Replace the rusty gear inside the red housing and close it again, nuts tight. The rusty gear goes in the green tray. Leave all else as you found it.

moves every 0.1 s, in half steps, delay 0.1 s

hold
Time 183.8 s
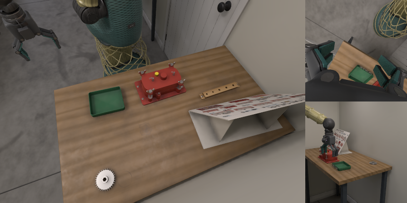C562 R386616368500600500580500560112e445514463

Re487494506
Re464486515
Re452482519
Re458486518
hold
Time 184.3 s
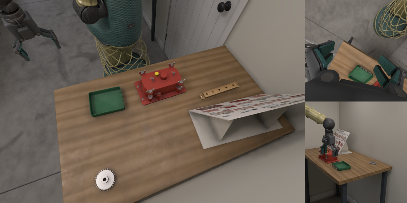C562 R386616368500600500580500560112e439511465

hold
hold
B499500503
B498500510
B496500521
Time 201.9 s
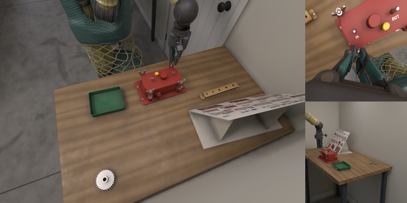C562 R531632383500600500409500541012e477515470

R575522516500536500500e592540540
R566542513500536498500
R552564511500536498500
R540582509500536498500e569540501
R531588508500534500500
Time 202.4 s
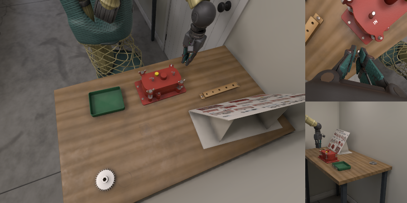C562 R547640386500600500425499566012e495524476

R525584507498532500500
R515570504498520498500
R505552503e522518485
R498528500e513510490
R498512500500500500522
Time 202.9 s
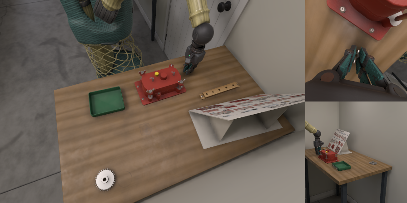C562 R553662387500600500441500580012e510533473

hold
hold
hold
hold
hold
R500486500
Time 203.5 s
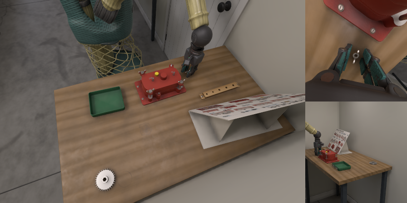C562 R553662387500600500441500580034e510534473

R500470498
R497444490500506500500
R495424476500512500466e482486515
R490414459500518500500e487490508
R486416445500526500500e491494495
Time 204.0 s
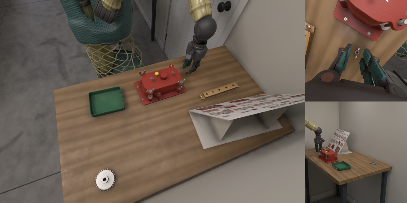C562 R552647382500600500447500585018e506530476

R482426430500528500500e497500478
R479442420500528500500e505506463
R476470414500530500500e513512450
R476492416500530500500e518518443
R483504434500528500500
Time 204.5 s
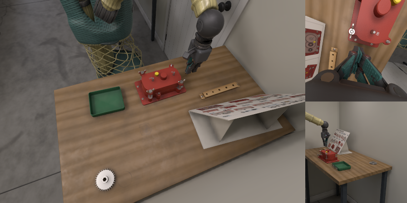C562 R546634362500600500472500596000e507532465

R490504459498526500500
R496500484498518500500
hold
R498500500
hold
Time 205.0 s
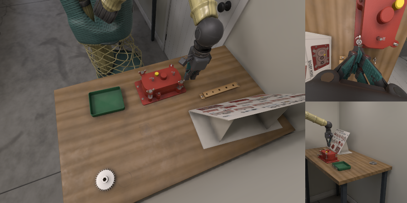C562 R545635356500600500485500599000e509534462

hold
hold
R500500488
R503506477
R505520475
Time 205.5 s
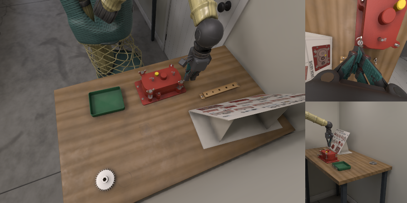C562 R545635354500600500485500599000e510535461

R504528485
R504520512e511510509
R505506538e509500535
R497496551
R479496549
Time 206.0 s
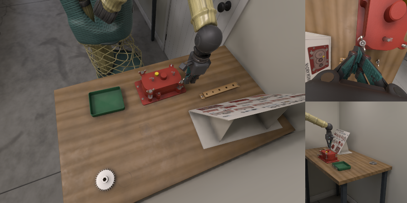C562 R546640358500600500484500599000e511536463

R454498531
R435498509e473480510
R426498492
R433498479500500502500
R455498466
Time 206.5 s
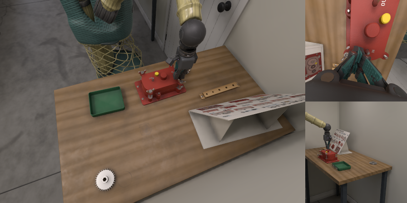C562 R532639360501600500484500599000e505531465

R480500454
R503500451e510514458
R522500455e519520465
R547500473e525522478
R566498493e529524494
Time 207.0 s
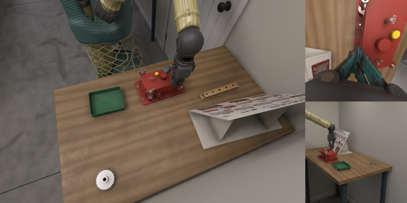C562 R531639349499600500484500599000e505532455

R574498510e529522508
R570500523e527518519
R545498536e516506530
R519498548e503494540
R495496551e492486544
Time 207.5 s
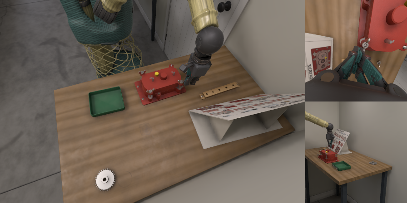C562 R546639353499600500484500599000e512537458

R478496547e485482540
R454498531e477478525
R435498509e471476508
R424498492e468478490
R430498477e473484479
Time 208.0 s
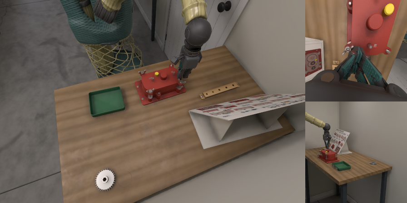C562 R536639361500600500484500599000e507532466

R455500466e485494468
R480500454e497504460
R503500451e506512459
R522500455e515518464
R547500473e523522479
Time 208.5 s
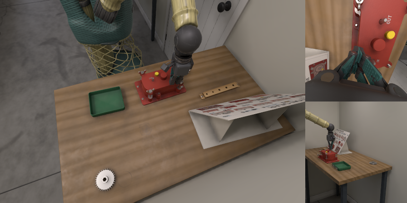C562 R530639350500600500484500599000e505532455

R566500493e530524496
R574498510e531522508
R570498523e527516519
R545498536e514506530
R519498548e503496540
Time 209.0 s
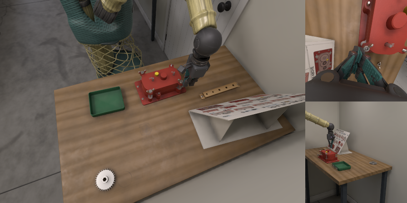C562 R545639351499600500484500599000e511537456

R495498551e494486543
R478496547e485480540
R454498531e477478525
R435498509e471476508
R426498492e469478492
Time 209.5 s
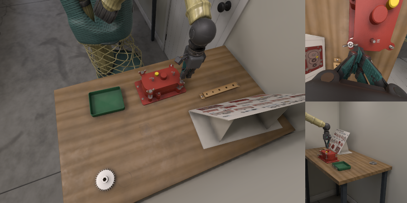C562 R540639362500600499484501599000e509533466

R431498479e473484481
R456500472e484494474
R480500468e496502472
R494498473e501504476
R495498480e502504484
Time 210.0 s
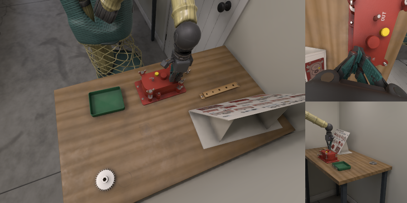C562 R528639355500600500484500599000e503530460

R499498490e503502492
R500500498e502502498
Re502502500
hold
R502498500
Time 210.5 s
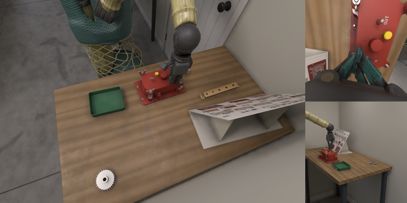C562 R527639353500600500484500599000e503531459

R505498493
R508498485
R511500478
R519502477
R540500484e520518487
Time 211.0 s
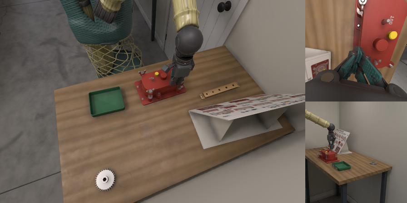C562 R530639349500600500484500599000e504532455

R562498498e528522498
R574498510e529522508
R570500523e526518517
R543498536e516506528
R519498548e503494540
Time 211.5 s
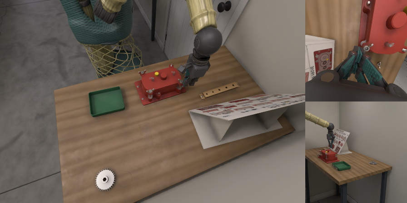C562 R545639351499600500484500599000e511537456

R495496551e494486541
R478496547e485482540
R453498529e477478525
R435498509e471476508
R424498492e469478492
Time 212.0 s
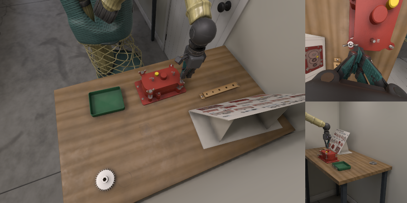C562 R538639361500600499484501599000e507532466

R429498480e473484479
R455500466e485494468
R482500454e497504460
R503500451e506514459
R520500455e515518464
